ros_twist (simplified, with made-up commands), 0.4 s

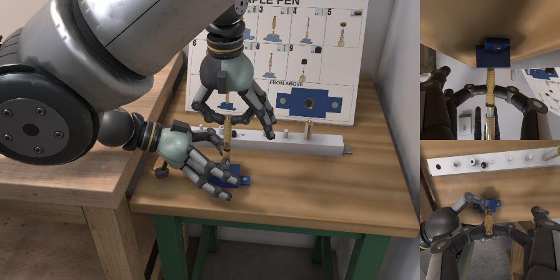R 340 -441 966, 1 -3 -100, -22 -97 2, 9, tips 0 -16 128, 23 80 144, 0 11 130, -23 79 144. L 340 -440 881, -6 -93 -37, 99 -10 9, 7, tips 0 14 128, 23 -77 145, 0 -11 131, -23 -77 145. Base. Camera -276 -383 1405, 79 -3 -61, -6 -100 -4

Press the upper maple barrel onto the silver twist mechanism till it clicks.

right_twist: {linear: {x: 0.001, y: 0.001, z: -0.020}, angular: {x: 0.00, y: 0.00, z: 0.00}}
right_gripper: {position: 0.000}
right_thumb: {thumb_x: 0.000, thumb_y: 0.013, thumb_z: -0.010}
right_index: {index_x: 0.000, index_y: -0.007, index_z: 0.004}
right_middle: {middle_x: 0.000, middle_y: -0.015, middle_z: -0.018}
right_ring: {ring_x: 0.000, ring_y: -0.003, ring_z: 0.001}
left_twist: {linear: {x: 0.000, y: 0.000, z: 0.000}, angular: {x: 0.00, y: 0.00, z: 0.00}}
left_gripper: {position: 0.000}
left_thumb: {thumb_x: 0.000, thumb_y: 0.000, thumb_z: 0.000}
left_index: {index_x: 0.000, index_y: 0.000, index_z: 0.000}
left_middle: {middle_x: 0.000, middle_y: 0.000, middle_z: 0.000}
left_ring: {ring_x: 0.000, ring_y: 0.000, ring_z: 0.000}
cmd_vel: {linear: {x: 0.000, y: 0.000}, angular: {z: 0.000}}
